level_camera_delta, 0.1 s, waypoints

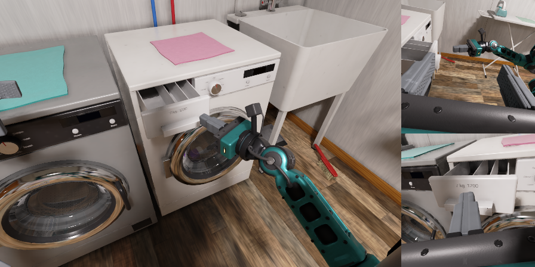R 12 348 433, -70 6 71, 71 -5 70, 0. L -298 183 262, 92 14 37, 38 -1 -93, 94. Camera 1175, 0 67 74, 100 0 0

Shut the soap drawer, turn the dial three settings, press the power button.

R461519522500493499501 L500500500500500500500
